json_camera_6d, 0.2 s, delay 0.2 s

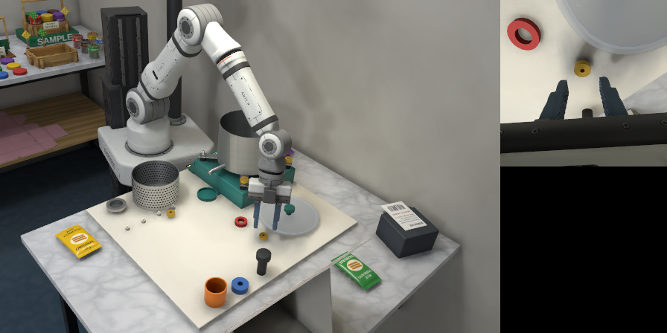R 41 155 1250, -10 95 30, 99 11 0, 40. Base. Camera 872, 9 -83 -55
{"arm": {"position": [0.041, 0.155, 1.250], "rotation": [0.031, -0.295, 0.955, 0.994, 0.106, 0.001], "gripper": 0.040}, "base": [0.000, 0.000, 0.000]}

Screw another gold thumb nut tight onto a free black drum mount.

{"arm": {"position": [0.037, 0.183, 1.270], "rotation": [0.030, -0.296, 0.955, 0.994, 0.106, 0.001], "gripper": 0.040}, "base": [0.000, 0.000, 0.000]}
